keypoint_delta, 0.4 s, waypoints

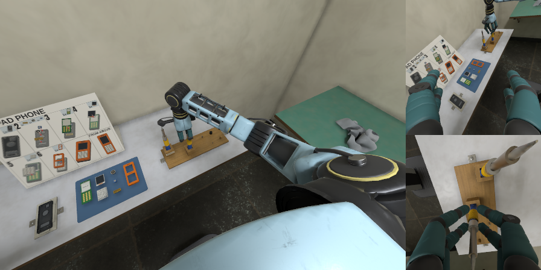R -80 559 425, 0 100 -1, -32 1 95, 12, tips 19 -14 131, 19 14 131, -19 15 131, -19 -16 131. L -449 336 -13, 28 55 79, 83 27 -49, 112, tips 19 66 131, 19 -66 131, -19 -66 131, -19 66 131. Base. Head -28 52. Camera 703, 0 79 61, 100 0 0

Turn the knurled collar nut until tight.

R504500518464500506535499498t500499500i500500500m500491497r500509497 L500500500500500500500500500 B500500500
